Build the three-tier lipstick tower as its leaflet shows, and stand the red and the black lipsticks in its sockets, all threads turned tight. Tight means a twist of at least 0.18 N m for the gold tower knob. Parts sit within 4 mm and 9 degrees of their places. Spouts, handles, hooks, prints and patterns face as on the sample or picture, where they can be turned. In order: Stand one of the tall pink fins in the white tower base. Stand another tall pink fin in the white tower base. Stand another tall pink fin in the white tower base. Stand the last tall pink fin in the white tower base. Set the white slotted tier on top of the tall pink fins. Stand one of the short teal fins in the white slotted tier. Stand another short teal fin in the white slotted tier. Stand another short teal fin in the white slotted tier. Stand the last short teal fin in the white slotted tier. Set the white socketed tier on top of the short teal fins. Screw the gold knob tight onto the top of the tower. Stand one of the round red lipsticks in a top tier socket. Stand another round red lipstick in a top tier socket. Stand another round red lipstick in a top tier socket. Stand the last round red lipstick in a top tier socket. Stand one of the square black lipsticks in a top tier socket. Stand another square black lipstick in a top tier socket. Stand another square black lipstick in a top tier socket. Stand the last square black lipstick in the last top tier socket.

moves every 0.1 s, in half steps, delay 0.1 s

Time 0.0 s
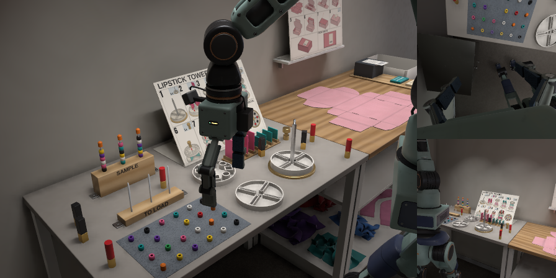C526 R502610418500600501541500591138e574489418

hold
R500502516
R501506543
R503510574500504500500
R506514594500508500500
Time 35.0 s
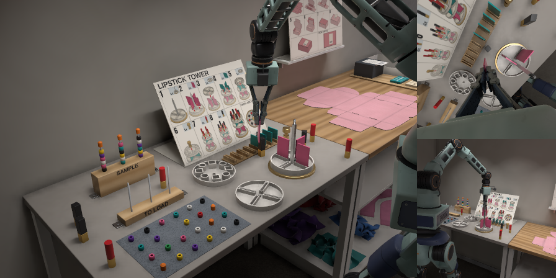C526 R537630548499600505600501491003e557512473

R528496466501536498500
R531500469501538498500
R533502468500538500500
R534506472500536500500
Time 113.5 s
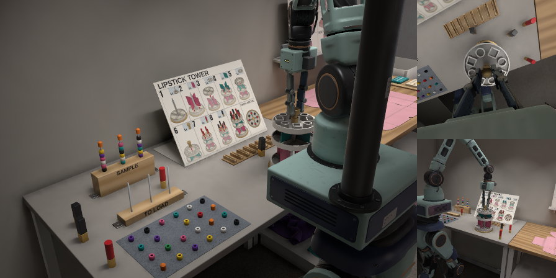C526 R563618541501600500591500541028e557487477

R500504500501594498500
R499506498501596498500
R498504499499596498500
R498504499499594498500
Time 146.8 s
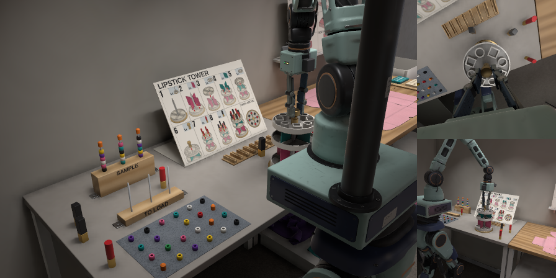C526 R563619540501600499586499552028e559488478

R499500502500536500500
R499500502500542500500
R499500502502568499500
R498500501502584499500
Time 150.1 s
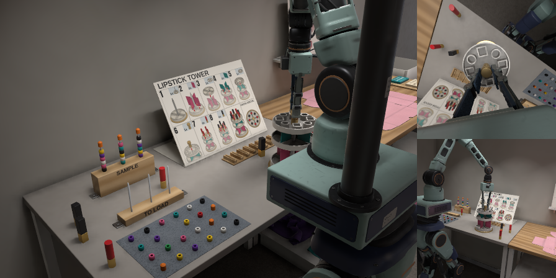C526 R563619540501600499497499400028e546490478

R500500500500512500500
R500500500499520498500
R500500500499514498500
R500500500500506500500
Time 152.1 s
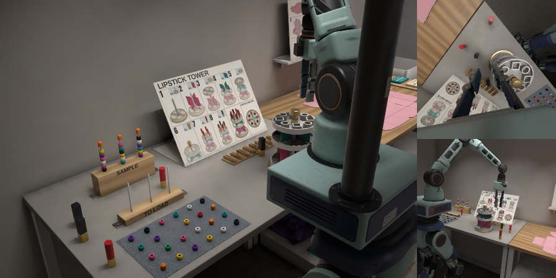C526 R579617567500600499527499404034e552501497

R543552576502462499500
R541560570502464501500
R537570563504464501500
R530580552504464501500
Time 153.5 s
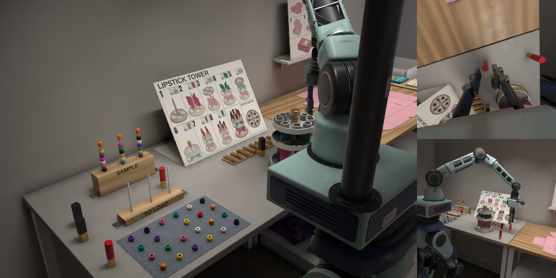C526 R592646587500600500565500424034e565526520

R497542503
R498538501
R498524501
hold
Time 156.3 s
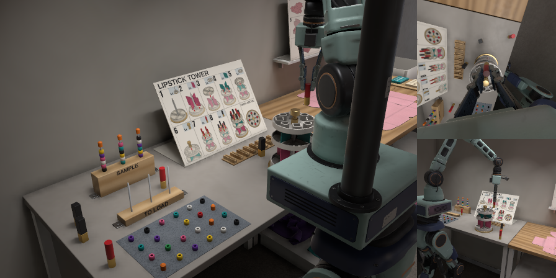C526 R573603550500600501594500466017e560487475

R494528491498498501500
hold
hold
hold
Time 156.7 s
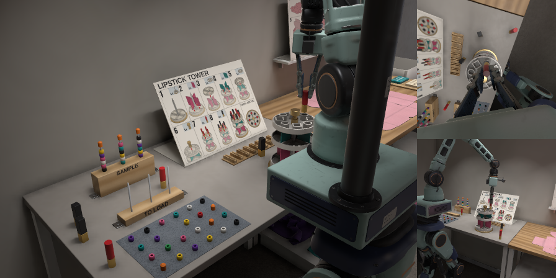C526 R572608548500600500595500467017e560487476

hold
R502504499
R504508499500502500500
R502510501
R501510502
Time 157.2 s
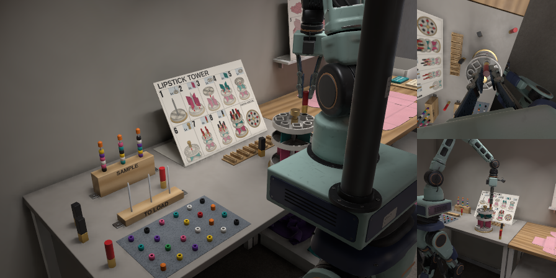C526 R572609548500600500594500466017e560487477

R500510500
R499510498
R500510500501500502500
R500510500
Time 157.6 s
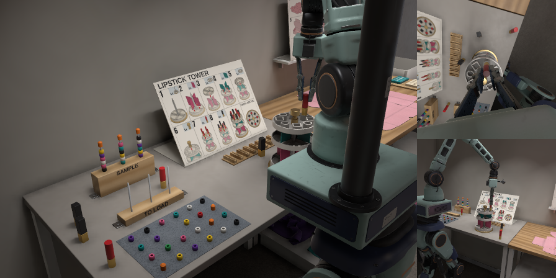C526 R572611548500600500594500466017e560488479

R500510500
R500512500
R500512500
R500510500
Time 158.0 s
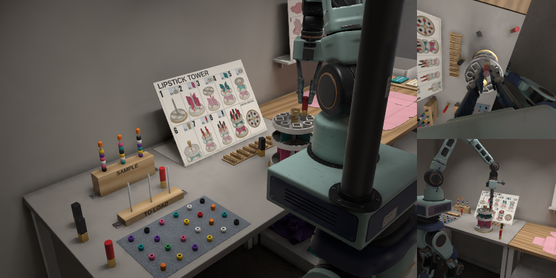C526 R572613548499600500594501466017e560489480

R500510500
R500510500
R500500500
hold
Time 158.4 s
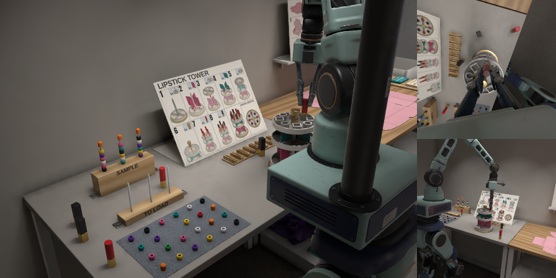C526 R572615548499600500594501466017e560489480

hold
hold
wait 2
R500500500500500500513
hold
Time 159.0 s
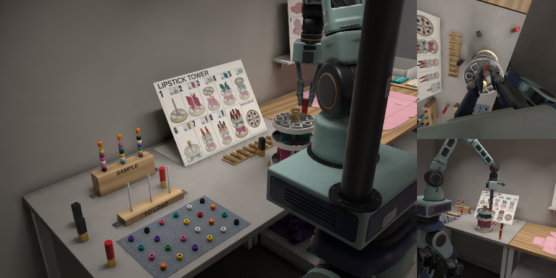C526 R572615548499600500594501466018e560489480

hold
hold
R501498502
R501480502
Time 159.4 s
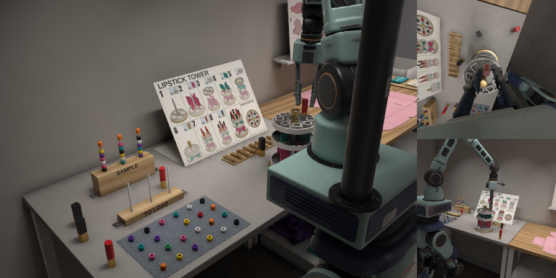C526 R572614548499600500594501466030e560489480

R502462501
R521452503
R545456507
R571480512
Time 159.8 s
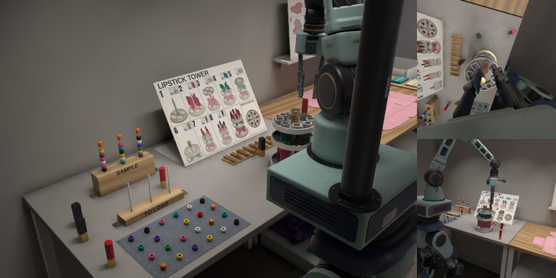C526 R577605549499600501594501466030e562487476

R584512513499500498504
R589534516
R585546515
R578558514
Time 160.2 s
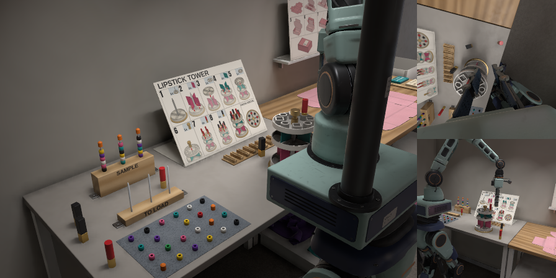C526 R596611552500600500594500466034e567491485

R571566512
R561576511
R550582509
R539590508
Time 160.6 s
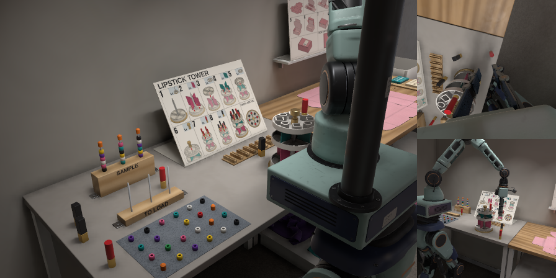C526 R609627554500600500594500466034e574500497

R526590505
R515578502
R506560500
R502532499
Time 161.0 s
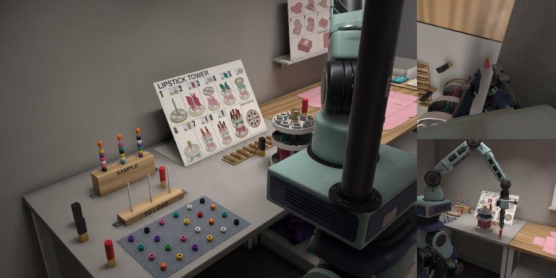C526 R613644554500600500594500467034e579508506

hold
R498500501
hold
hold
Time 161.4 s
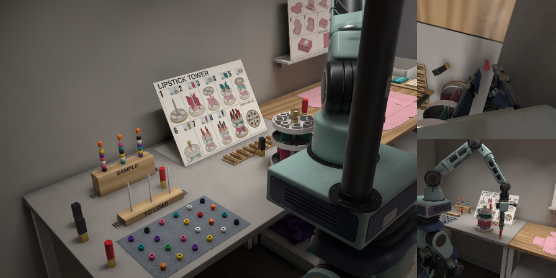C526 R613646554500600500594500467034e579509506

hold
R502516501
R505532503500498500500
R504542501
R502538499
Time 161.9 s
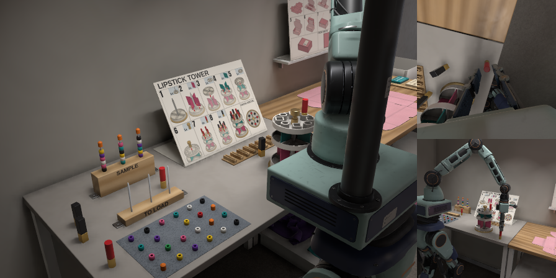C526 R614650554500600500595500467034e581513509

R500524500
hold
hold
R500498500500500500466
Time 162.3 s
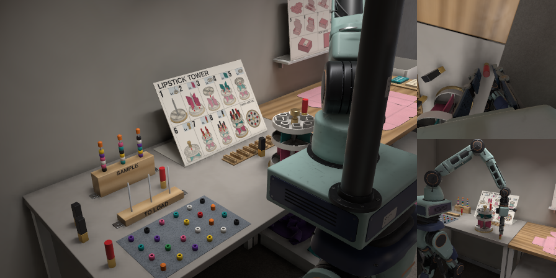C526 R614654554500600500595500467034e582514510

hold
R500500500
hold
hold
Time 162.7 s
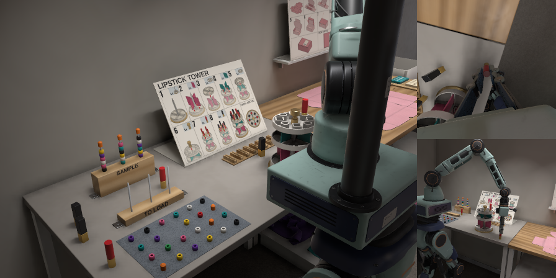C526 R614654554500600500595500467017e582514510

hold
R500496500
R500478500
R499454498
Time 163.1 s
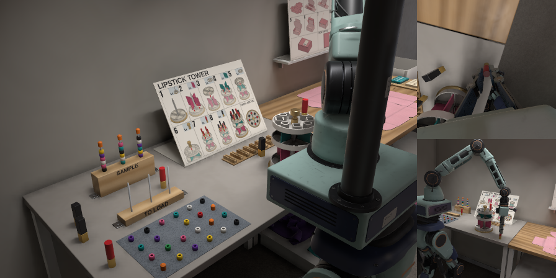C526 R614652554500600500595500467017e581513510

R495426495500498500500
R488404493500494500500
R476396486498490501500
R463400479498488501500
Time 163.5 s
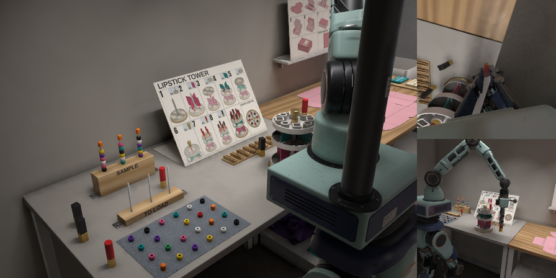C526 R611633553500600501596500471017e576502499

R451408472498488501500
R441416466498488501500
R434424462498488499500
R425430458498488501500
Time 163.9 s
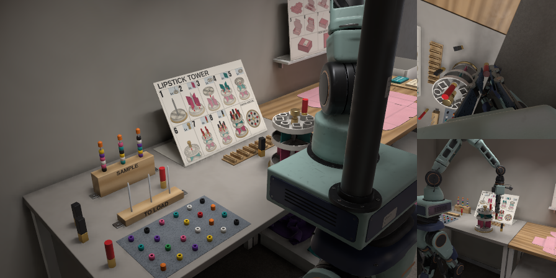C526 R599614546500600501598500480017e569490483

R420442455498488501500
R415452452498488501500
R410466447498488501500
R414484450498488501500
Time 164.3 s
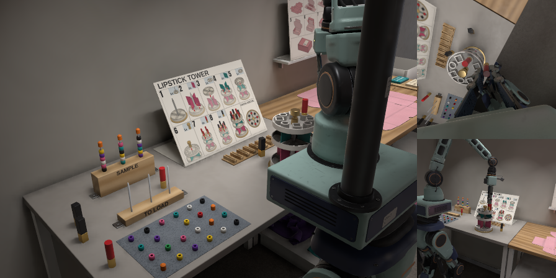C526 R580604536501600500599499489017e565483465

R441512466
R466532482499496502500
R488528495
hold
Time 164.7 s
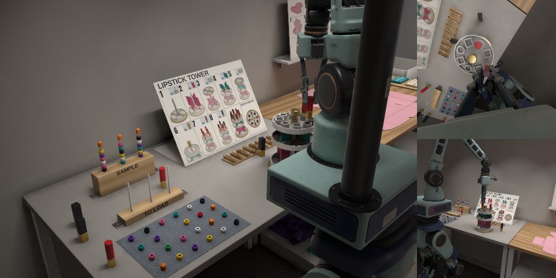C526 R571608531500600500600500493017e564482463

R500500500
hold
hold
R499504502
R499508502
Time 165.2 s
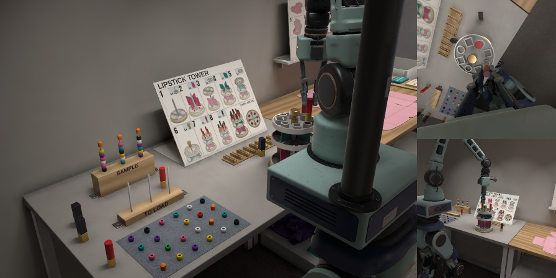C526 R571608531500600500600500493017e564482463

R499510502
R498510501
R500510500
R500510500
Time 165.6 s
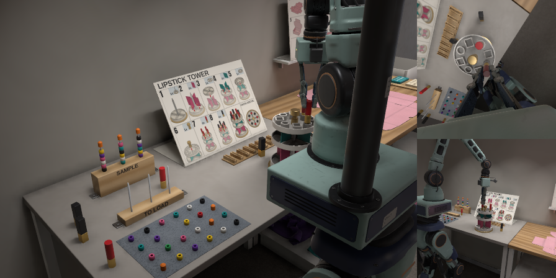C526 R571610532500600500600500493017e563483465

R500510500
R500510500
R500510500
R500512500
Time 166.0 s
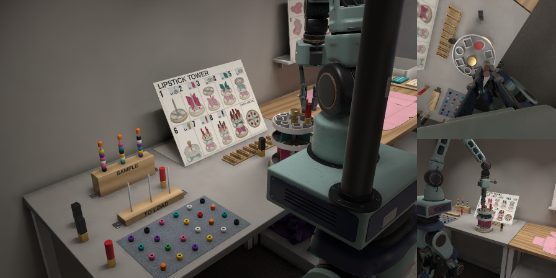C526 R571612532500600500600500493017e563483467

R500512500
R500510500
R500510500
R500510500
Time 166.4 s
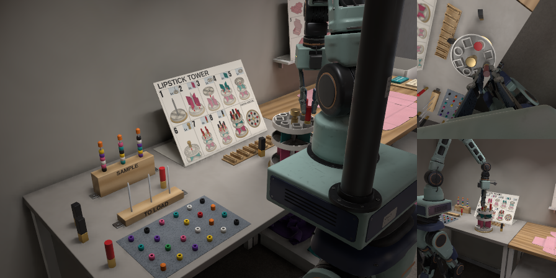C526 R571614532500600500600500493017e563484468

R500500500
hold
hold
hold
hold
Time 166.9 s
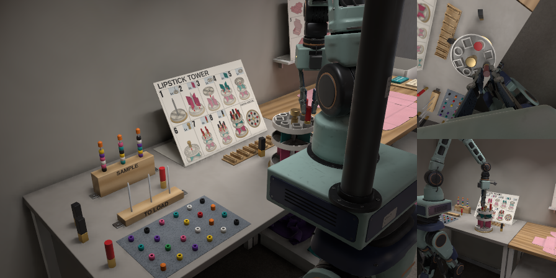C526 R571614532500600500600500493017e563484468

hold
R500500500500500500513
hold
hold
hold
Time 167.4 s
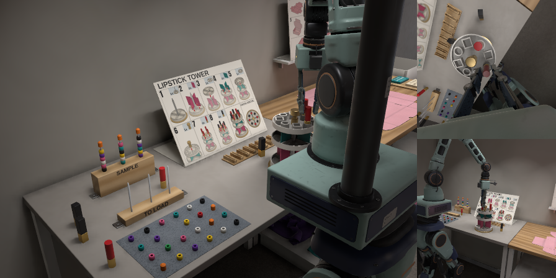C526 R571614532500600500600500493030e563484468

hold
R500486500
R500464500
R482456488
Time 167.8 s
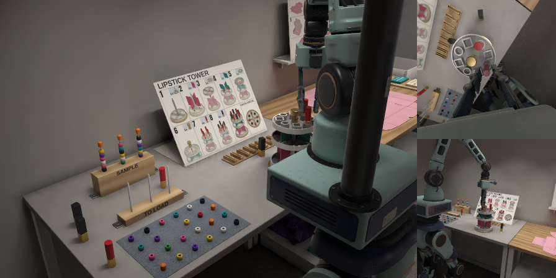C526 R571611532500600500600500493030e563483465

R452464467499498498500
R429480452499494498500
R417494445500492500500
R415504444500492500500
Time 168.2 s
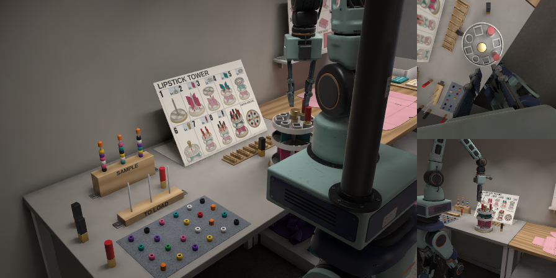C526 R557606523501600500600499496030e564480454

R412510441498490501500
R414512440498490501500
R416512440499490502500
R416512440499490502500
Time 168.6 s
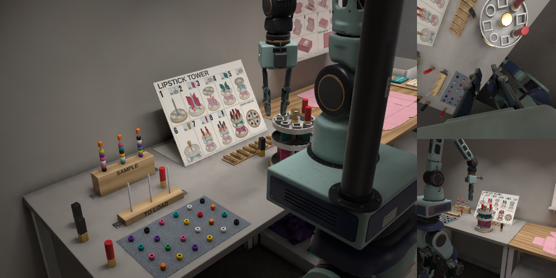C526 R538608511501600500600499504030e563480449

R416514440498490501504
R418516439498492501500
R417518437501492502500
R419518435501490502500
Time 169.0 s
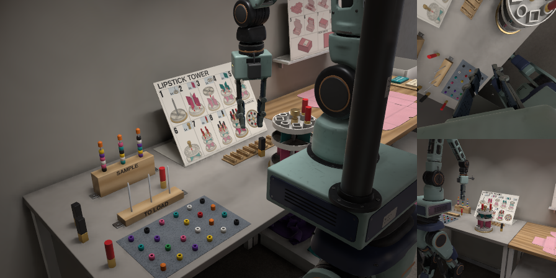C526 R519611498501600501599499511034e559480449

R419516435499490502500
R417518435499490502500
R419518435499490502500
R419520435499490502500
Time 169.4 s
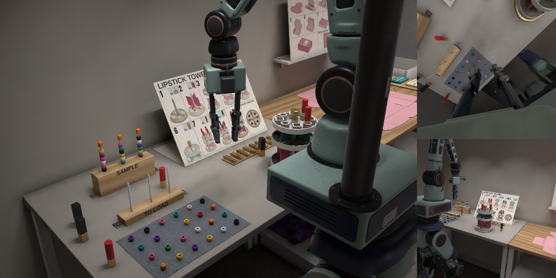C526 R501615483501600501598499518034e552481451

R421520436499492502500
R420522434498490501500
R420522434498490501500
R420524434499490502500
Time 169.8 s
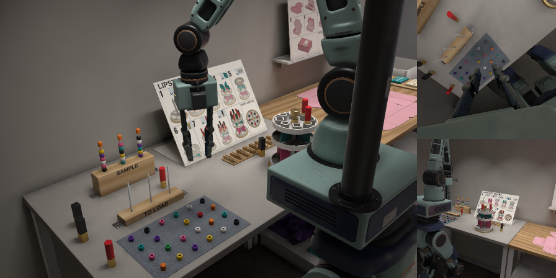C526 R483620469501600500597499525034e540484454

R423524436499490502500
R423524436499490502500
R421526436501490502500
R423528436501490502500
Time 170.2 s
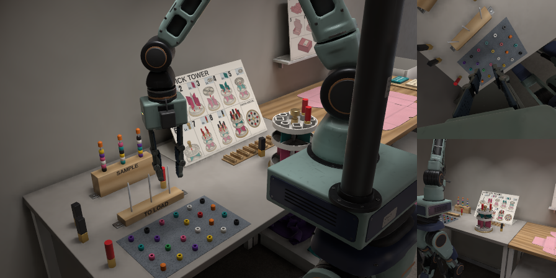C526 R466626456501600500595499532034e525490454

R422530434499490502500
R423532436499490502500
R423536436499490502500
R426542439501490502500
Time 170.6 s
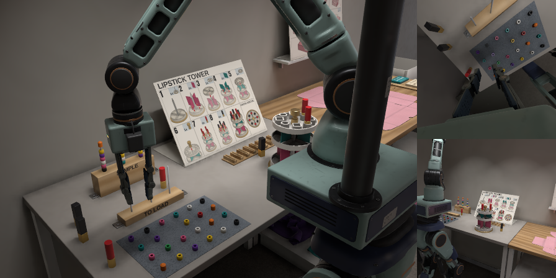C526 R449633441501600500592499540034e510500450

R429546442501492502500
R445550455499494502500
R466550474
R485536490
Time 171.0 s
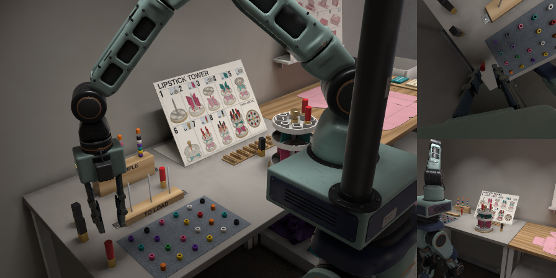C526 R437644432501600500590499544034e498512446

R497514497
R500502500
hold
hold
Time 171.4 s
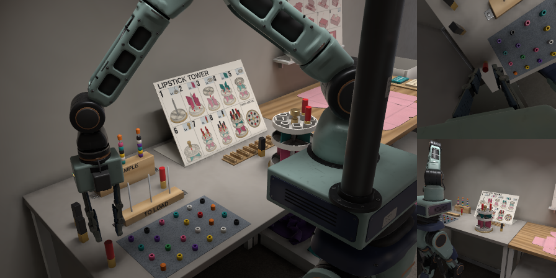C526 R436646431500600500590500544034e497513445

hold
R497516495
R496532491
R496540493
R497536497
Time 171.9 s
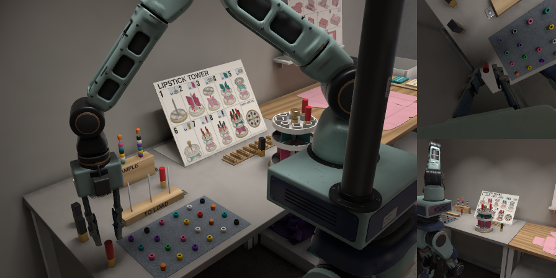C526 R436650430500600500590500544034e494516444

R500522500
hold
hold
R500500500500500500466
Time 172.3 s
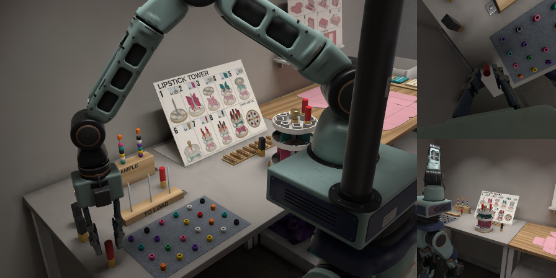C526 R436654430500600500590500544034e493518444

hold
hold
hold
hold
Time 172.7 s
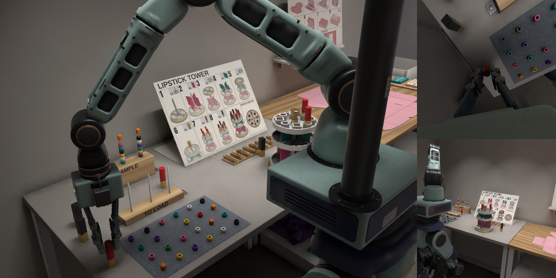C526 R436654430500600500590500544017e493518444

hold
R501496502
R505480503
R513462509
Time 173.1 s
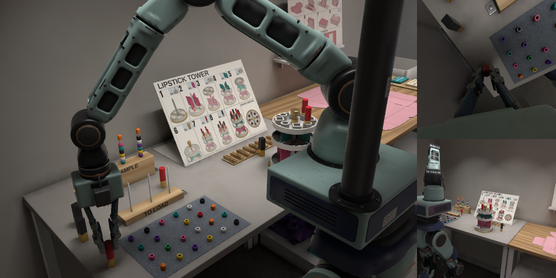C526 R436653430500600500590500544017e494517444

R535450532
R558446555
R573450565e561440542
R578454568e565444541
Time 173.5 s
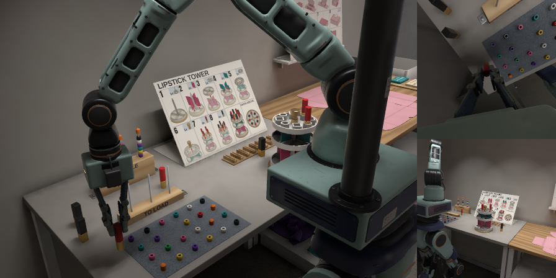C526 R445643438499600500590501544017e505505450

R577460571e565450534
R577462571e568454530
R578462568e569458525
R579464570
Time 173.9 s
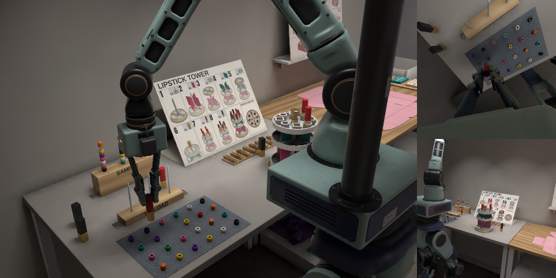C526 R462634453499600499590501544017e520494457

R579466572
R579466572
R579466570
R579468570
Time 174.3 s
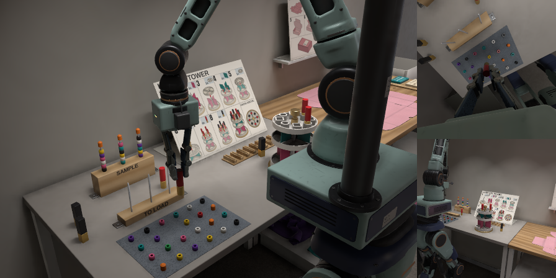C526 R480626468499600499590501544017e537486459

R580468574
R579468572
R579468572
R579470572
